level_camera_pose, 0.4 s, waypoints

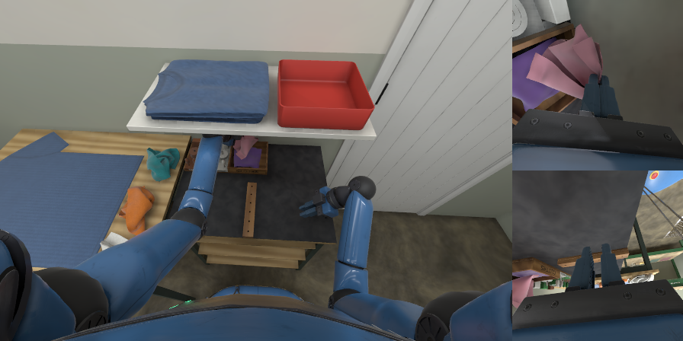R 178 705 318, -60 80 3, -5 0 -100, 15. L -77 650 670, 31 66 68, 28 -75 60, 4. Head 3 54. Camera 794, 0 81 58, 100 0 0
R544676330440580503495500400015 L481662418531566568528425560004 E500500

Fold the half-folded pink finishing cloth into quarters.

L482665417530568567528427562000 E501500
